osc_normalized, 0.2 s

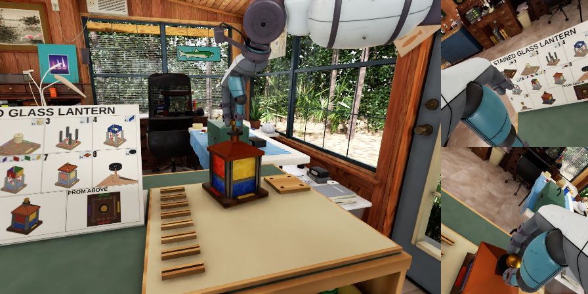R 795 -360 222, -1 -2 -100, 95 -30 -1, 26, tips 22 34 154, 34 80 155, 9 81 154. L 739 170 348, 0 0 -100, -100 0 0, 119, tips 22 14 152, 30 -130 154, 6 -130 154. Base. Camera 319 20 311, 79 -55 -26, -57 -82 0

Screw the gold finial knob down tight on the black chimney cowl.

[0.000, 0.000, 0.000, -0.002, 0.001, 0.497, 0.35, 0.000, -0.013, 0.000, 0.000, 0.023, 0.000, 0.000, 0.013, 0.000, 0.000, 0.000, 0.000, 0.000, 0.000, 0.000, -1.00, 0.000, 0.000, 0.000, 0.000, 0.000, 0.000, 0.000, 0.000, 0.000, 0.000, 0.000, 0.000]
